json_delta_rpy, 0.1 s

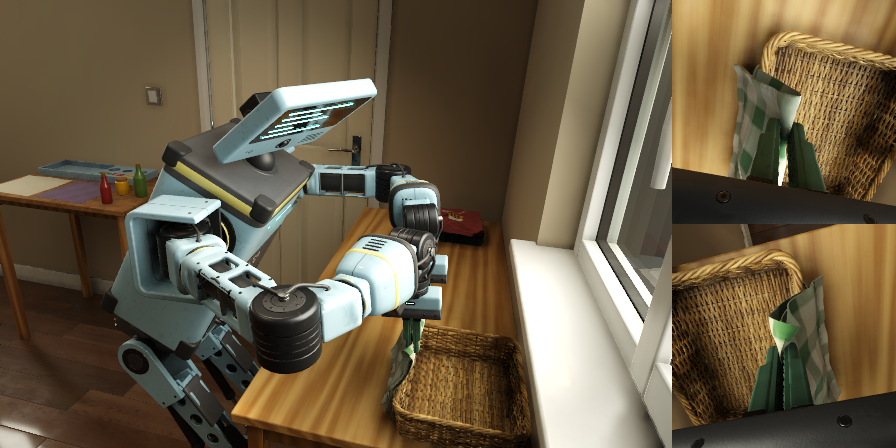R 504 -188 940, 11 -1 -99, -99 3 -11, 3. L 514 -39 940, 12 0 -99, 99 -5 12, 9. Base. Camera 514 -1008 1508, -19 91 -37, 98 22 3

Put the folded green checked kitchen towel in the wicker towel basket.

{"right": {"position": {"x": 9.1, "y": 0.5, "z": -8.3}, "rotation": {"roll": -0.4, "pitch": -0.4, "yaw": 0.0}, "grip": 0.00}, "left": {"position": {"x": 9.0, "y": -0.5, "z": -9.4}, "rotation": {"roll": -0.1, "pitch": -0.9, "yaw": 0.1}, "grip": 0.05}}
